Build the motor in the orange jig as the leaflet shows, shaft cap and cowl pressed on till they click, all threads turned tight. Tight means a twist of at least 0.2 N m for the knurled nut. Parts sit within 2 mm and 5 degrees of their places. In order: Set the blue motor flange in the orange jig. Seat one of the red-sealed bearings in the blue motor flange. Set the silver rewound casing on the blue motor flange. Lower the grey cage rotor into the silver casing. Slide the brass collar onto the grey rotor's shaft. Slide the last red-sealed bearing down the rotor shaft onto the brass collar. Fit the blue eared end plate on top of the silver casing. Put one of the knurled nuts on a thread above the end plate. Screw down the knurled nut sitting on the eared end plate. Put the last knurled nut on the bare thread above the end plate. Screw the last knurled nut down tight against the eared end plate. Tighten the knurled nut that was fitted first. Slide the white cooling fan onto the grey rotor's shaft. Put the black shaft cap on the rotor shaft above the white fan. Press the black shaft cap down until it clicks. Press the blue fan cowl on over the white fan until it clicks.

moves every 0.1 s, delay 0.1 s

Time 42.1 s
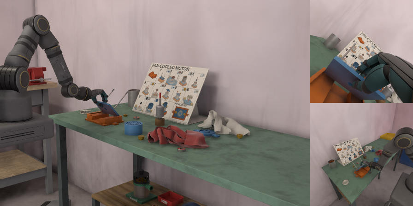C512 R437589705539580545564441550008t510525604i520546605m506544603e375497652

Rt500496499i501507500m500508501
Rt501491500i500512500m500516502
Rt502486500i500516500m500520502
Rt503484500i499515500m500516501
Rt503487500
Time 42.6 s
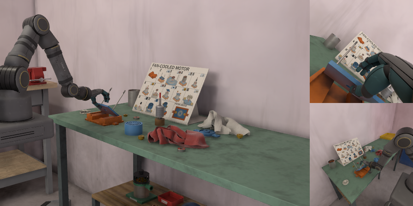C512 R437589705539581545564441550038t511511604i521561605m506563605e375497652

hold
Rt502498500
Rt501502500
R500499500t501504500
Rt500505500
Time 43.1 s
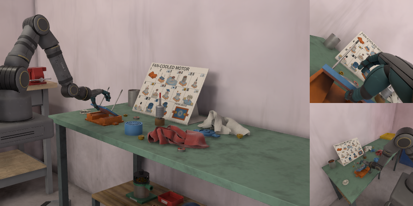C512 R437589705539580545564441550054t514502604i520568605m506568605e375497652

R500499499t500505500
Rt499505500
R500500498t499505500
R500501498t499505500
R500502497t499505501
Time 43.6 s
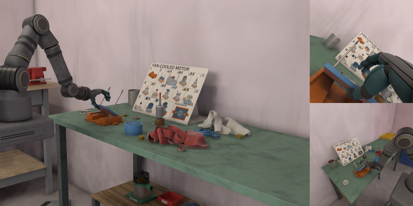C512 R437589705539580545564441550049t514507604i520568605m506568605e375497652

R499504496
R497505495
R496507495
R496507495
R497507495
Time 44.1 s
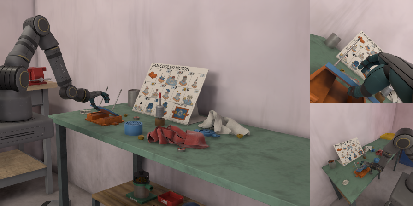C512 R436592703539580545564441550046t513510605i520568605m506568605e375497653

R498506496
R499506497
R500506498t500501499
R500507498
R500506498
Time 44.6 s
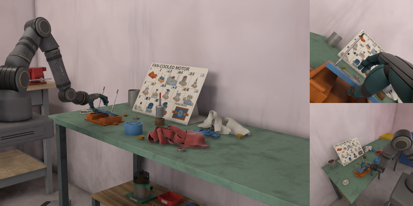C512 R435595702539580545564441550046t513510605i520568605m506568605e376499655

R499505498
hold
R500502499
hold
hold
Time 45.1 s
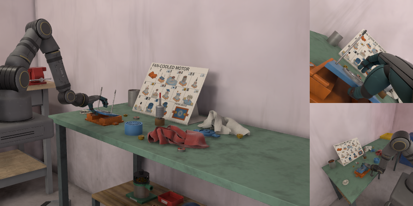C512 R434596701539580545564441550046t513509604i520568605m506568605e376501656

hold
R501501500
R502503501t500501501
R502505502
R502506501
R501506500
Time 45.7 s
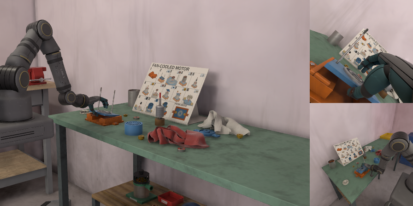C512 R435598702539580545564441550048t513508605i520568605m506568605e377502657

R501506500t500503500
R501506500
R501507500
R501507500t500504499
R501507500
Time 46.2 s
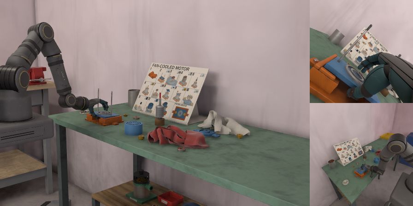C512 R435601702539580545564441550048t512507605i520568605m506568605e378505659

hold
Rt500504500
hold
hold
R497500497
R494500494
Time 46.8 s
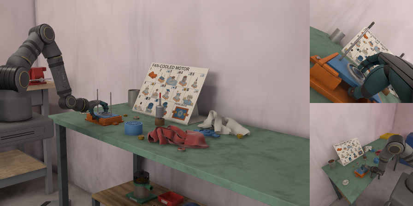C512 R435602702539580545564441550046t513510604i520568605m506568605e378506661

R492500492
R492499491t500499500
R492495491t500499500
R493490492499500501500
R495483492496500504500t500499500
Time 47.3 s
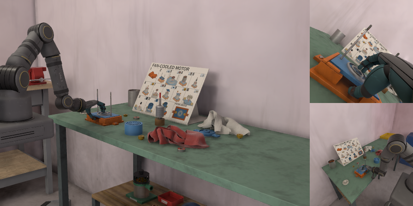C512 R431602699539580545564441550045t512511604i520568605m506568605e377505660

R497478491492500507500
R500476490488500510500
R501477490485500512500
R502478490483500513500
R503478490482500514500
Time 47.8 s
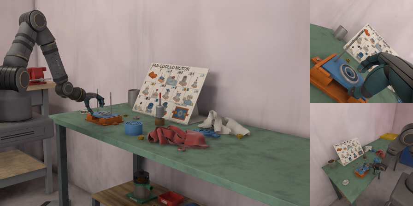C512 R430593695529590532570457557045t512510604i520568605m506568605e374492646

R503478490483500514500
R503480491484500514500
R502484492487500511500
R501488494490500508500
R501493497494500505500
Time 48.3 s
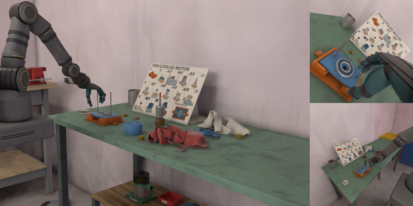C512 R430585690511599510576485564045t512510604i520568605m506568605e370484631

hold
hold
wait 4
R500501500
hold
hold
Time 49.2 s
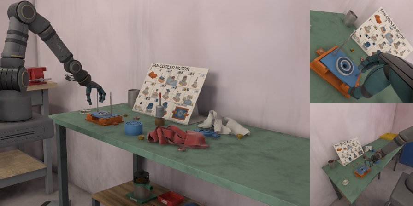C512 R430584690508599507576490564045t512510604i520568605m506568605e369484630

hold
R508498491500502501500
R516497481499505502500
R527495468499509502500
R535493458498512503500
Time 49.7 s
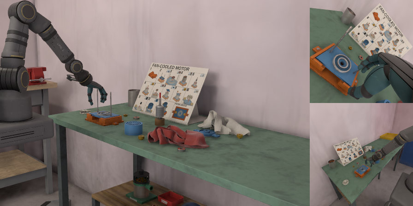C512 R433584686507600506578491562045t512510604i520568605m506568605e369484629

R541492452498513503500
R544492449498514503500
R546493448498514503500
R547494448498514503500
R548496448498513502500
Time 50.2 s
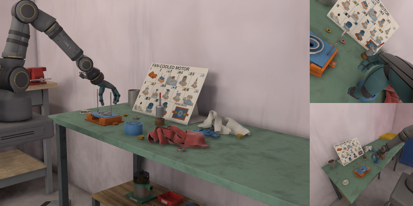C512 R450580665503600502589496545045t512510604i520568605m506568605e374483623

R548498449499512502500
R549500450499512501500
R550502451500511501500
R550502452500511500500
R551503452500510500500
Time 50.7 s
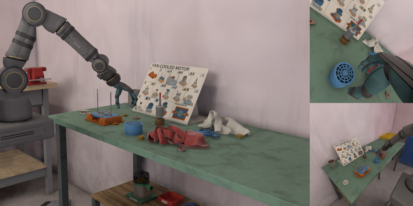C512 R470580644500600501596499529045t512510604i520568605m506568605e384485621

R550503452499510500500
R550503453499510500500
R550503453500510500500
R550503453500510500500
R550503453500511500500
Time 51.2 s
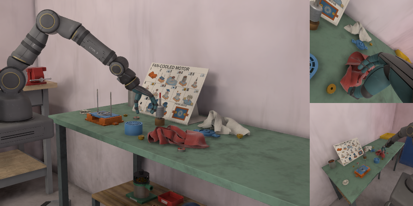C512 R492581623500600501599500514045t512510604i520568605m506568605e398492618

R550503453499511500500
R550503454499510500500
R549504453499510499500
R548510455500510499500
R544518458500509499500
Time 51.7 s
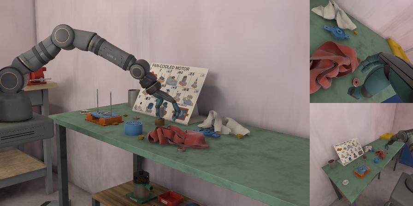C512 R513583603499600500600501499045t512510604i520568605m506568605e414507614

R535531468500507499500
R524541478500505499500
R513542488
R506534495
R502521499
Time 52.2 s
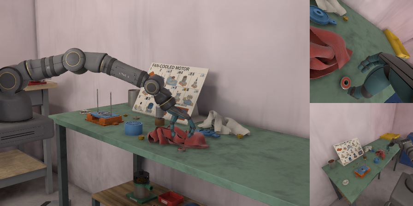C512 R525597591499600500600501490045t512510604i520568605m506568605e425529608

hold
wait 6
R500499501
hold
hold
R499506501
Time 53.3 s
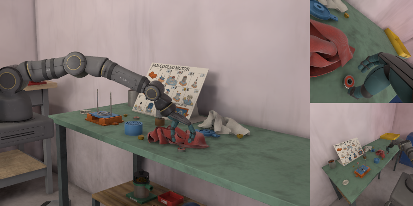C512 R525601591500600500600500490045t512510604i520568605m506568605e426532607

R498512501499500501500
R498518501
R499518501
R500516501
R500512500
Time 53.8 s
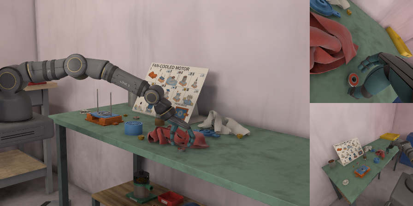C512 R525606592499600500600501490045t512510604i520568605m506568605e426535607

R500508500
hold
hold
hold
Rt500503500i500497500m499498500
Rt500505500i500495500m499496500
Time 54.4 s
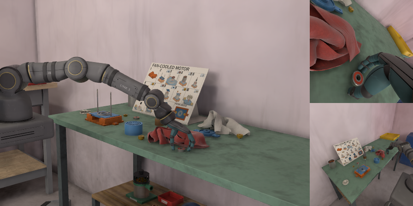C512 R525609592499600500600501490045t512510604i520568605m506568605e426537607

Rt500505500m500496500
Rt500505500i500495500m500496500
Rt500504500m500496500
Rt500504500i500496500m500496500
Rt500504500i500496500m500496500
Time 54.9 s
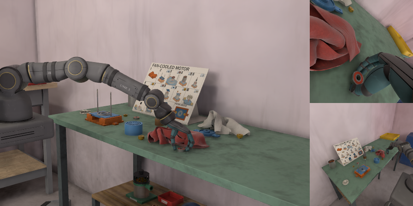C512 R525609592499600500600501490032t513517604i520561605m505562605e426537607

Rt500504500i500496500m500496500
Rt500499500i500499500m500496500
Rt500501500m500501500
Rt501506499i500499500m500499500
Rt501511498i499496499m500497499
Rt501511498m500496499
Rt501510498i499494499m500494499
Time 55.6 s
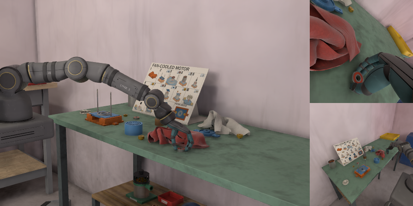C512 R525609592499600500600501490027t513520604i520559605m505560605e426537607

Rm500494498
Rt500510498
hold
hold
R499489501
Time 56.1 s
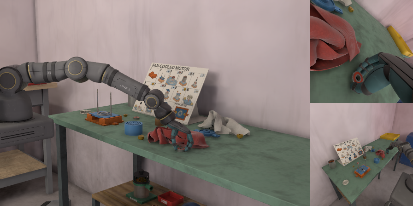C512 R525609591499600500600501490026t513520604i520558605m505559605e426537607

R498476502
R492460508
R484453515500499500500
R472455526500497500500
R461465535500495500500
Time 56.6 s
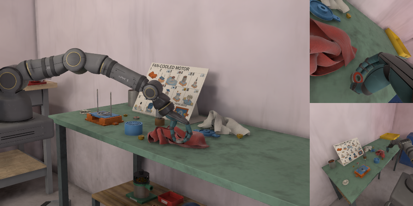C512 R523599594499600500600501491026t513520604i520558605m505559605e424526609

R454474542500495500500
R451480545500495500500
R450482546500494501500
R450483545500494501500
R451483546500494501500
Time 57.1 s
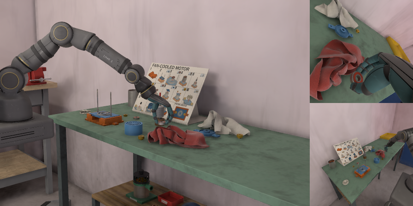C512 R505587611500600499600500497026t513520604i520558605m505559605e410502618

R452483546500494501500
R453483548500495501500
R454483549500495501500
R456482550500495500500
R458482551500494500500
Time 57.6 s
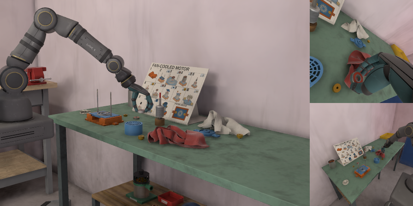C512 R484579631500600499600500506026t513520604i520558605m505559605e392490625

R459483552500494501500
R461483553500494501500
R462483555500495501500
R463483556500495500500
R465483557500494500500
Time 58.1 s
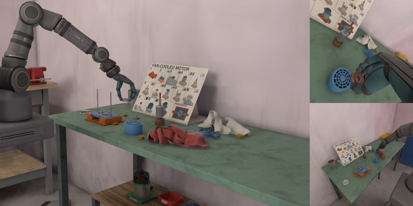C512 R467572653500600499599500514026t513520604i520558605m505559605e376485629

R466483558500494500500
R468482559500494500500
R468483559500495500500
R469485559500495500500
R469491559500495500500
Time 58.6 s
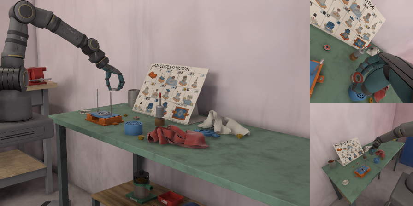C512 R452564678500600499597500522026t513520604i520558605m505559605e368484631

R471504557500494500500
R473520553500495500500
R479539541500496501500
R485553528501497501500
R492561515
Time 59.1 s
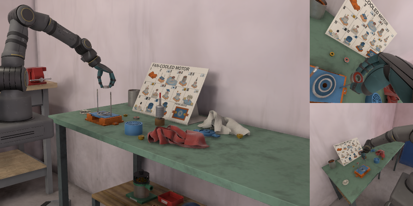C512 R440568702500600498596500529026t513520604i520558605m505559605e364489643

R497561506501499500500
R500552501
R501538499
R501522499
hold
